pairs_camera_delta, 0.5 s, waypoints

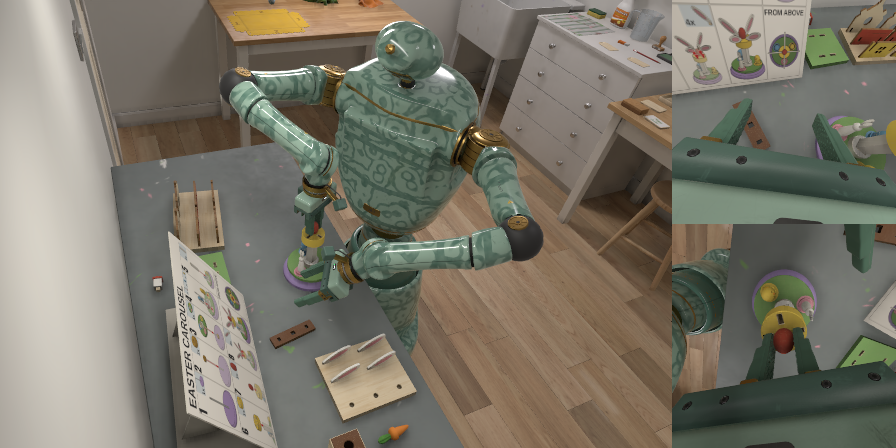R -57 7 1246, -9 73 68, -57 52 -63, 24. L -76 150 1154, -82 36 45, 11 -67 74, 78. Base. Camera 1023, 10 -73 -68

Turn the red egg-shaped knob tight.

R: position x=+0 y=+3 z=+2 rotation rx=-5.1 ry=+45.8 rz=+42.4 grip=-10 | L: position x=+0 y=+0 z=+0 rotation rx=+0.4 ry=+0.1 rz=-0.2 | base forward=+0 left=+0 turn_left=+0.0
